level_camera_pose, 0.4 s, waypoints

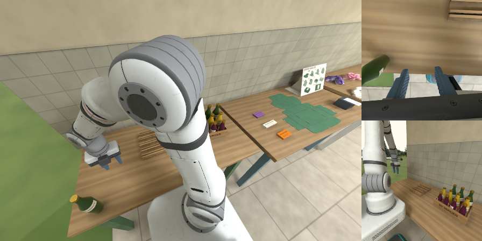R -303 523 245, 1 100 1, 87 -1 49, 46. Base. Camera 769, 0 71 71, 100 0 0
R424631311501600501587499549046 B500500500

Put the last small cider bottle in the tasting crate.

R394633282500600500588500548046
